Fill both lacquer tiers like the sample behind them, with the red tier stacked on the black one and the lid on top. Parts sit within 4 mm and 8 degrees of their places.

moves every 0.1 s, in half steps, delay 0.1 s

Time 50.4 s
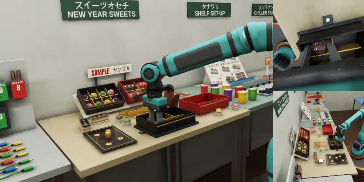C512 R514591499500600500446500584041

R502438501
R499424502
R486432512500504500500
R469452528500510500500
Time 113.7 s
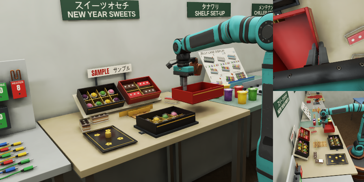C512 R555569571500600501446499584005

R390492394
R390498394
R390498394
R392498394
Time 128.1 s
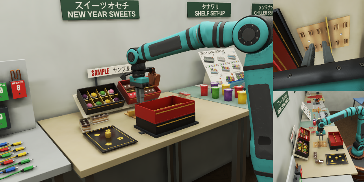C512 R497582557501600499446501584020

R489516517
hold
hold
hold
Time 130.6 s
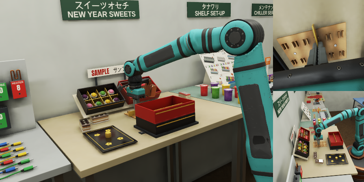C512 R494594561500600500446500584002

R506400493502496501500
R516380480500484500500
R529376461500468500500
R550380430500444500500
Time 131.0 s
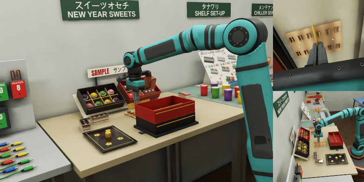C512 R494581560500600500444500583002

R571394404500424500500
R585426384500408500500
R592456373500400500500
R593480369500396500500
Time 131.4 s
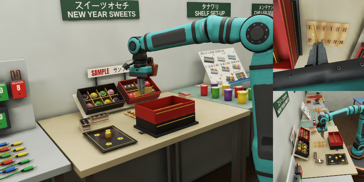C512 R503564548500600501419500559002

R595492370500394500500
R592502373498398499500
R586510382498406499500
R570520406498424499500
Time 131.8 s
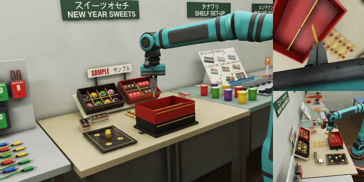C512 R518562527500600501400500506002

R550526431500444500500
R529522461500468500500
hold
hold
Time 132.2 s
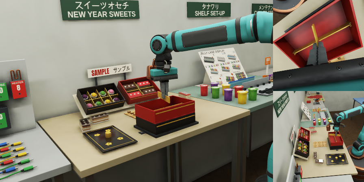C512 R527566515500600501404500470002

hold
R502498499
hold
R502500499
R503504497500498500500
R503510497
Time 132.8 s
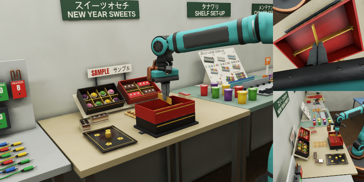C512 R527566514500600500405500469002

R503512497500494500500
R503514497500488500500
R504514499500480500500
R504514499500474500500
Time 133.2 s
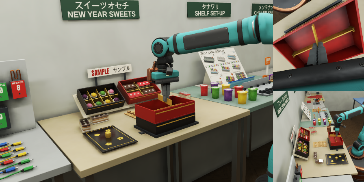C512 R528569514500600500406500465002

R506514502500470500500
R504512501500470500500
R504512499499476502500
R502512499499484502500
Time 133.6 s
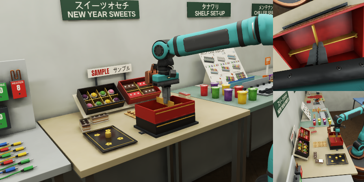C512 R528571514500600500412500452002

R502512499
R502514499500496500500
R502514499
R502514499
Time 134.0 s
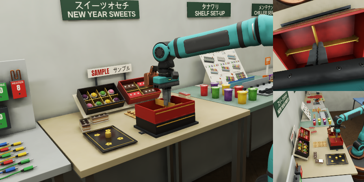C512 R529573514500600500416500446002

R501514498
R501514498
R501514498
R501514498
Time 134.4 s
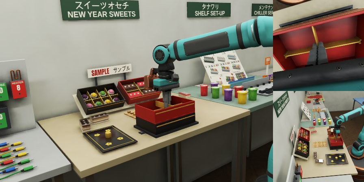C512 R529576514500600500416500446002

R502514499
R501514498
R502514499
R501512498
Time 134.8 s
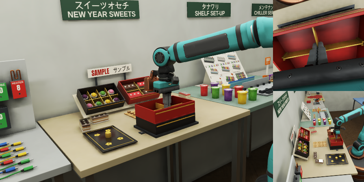C512 R529578514500600500416500446002

R501510498
hold
hold
hold
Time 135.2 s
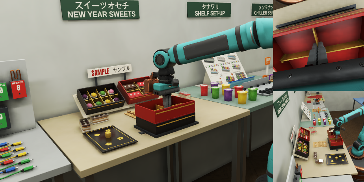C512 R528580514500600500416500446002

R502498499500500500518
hold
hold
hold
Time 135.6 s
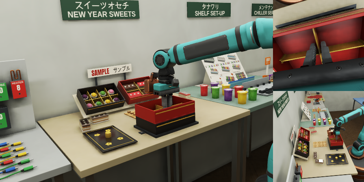C512 R529580514500600500416500446020

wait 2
R501482498500500500538
R501462498
R501432498
R502408501
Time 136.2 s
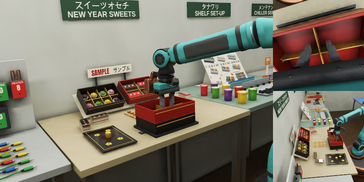C512 R529579514500600500416500446050

R504400507500508500500
R504408520500518500500
R510434545500538500500
R513462569500558500500
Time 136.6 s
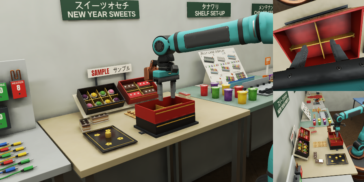C512 R529565515500600500414500449058

R518484593500578500500
R522494607500592500500
R524496616501598498500
R525498618501602498500
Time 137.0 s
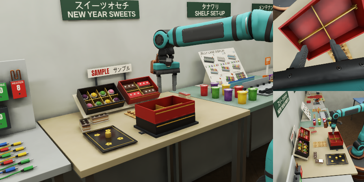C512 R531560528499600499402499483058

R525498620502602499500
R524500622502602499500
R524498622502602499500
R525500620500602500500
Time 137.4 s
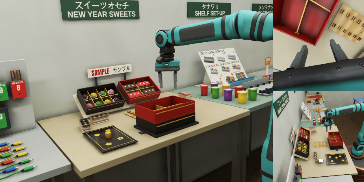C512 R535560547500600500407500537058

R525498620500602500500
R525498620500602500500
R525500620501602498500
R525504620501602498500
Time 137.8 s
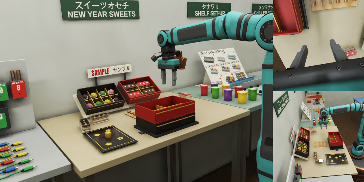C512 R538560566499600499441500581058

R525520620502602499500
R525540620502602499500
R525568620502602501500
R523588620500600500500
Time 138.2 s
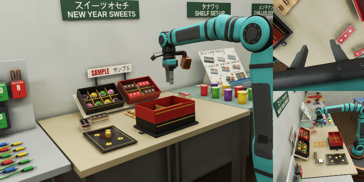C512 R542563585500600500492500600058

R522600615500596500500
R521600604500590500500
R519584583500572500500
R514562558502552501500
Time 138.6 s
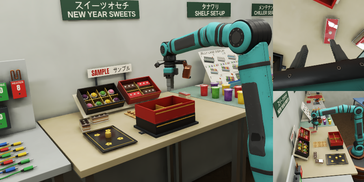C512 R545579605500600500549501587058

R509534534502530499500
hold
hold
R501498498500500500500
